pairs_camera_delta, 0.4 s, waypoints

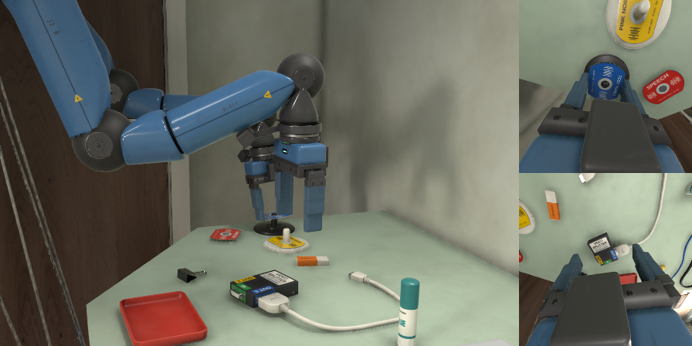R 63 69 950, 0 98 21, 39 19 -90, 94. L 33 89 1320, 14 98 11, -90 17 -40, 60. Camera 405, 0 -98 -21

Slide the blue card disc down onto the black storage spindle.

L: position x=+1 y=+0 z=-1 rotation rx=+5.6 ry=-1.7 rz=+7.9 grip=-3
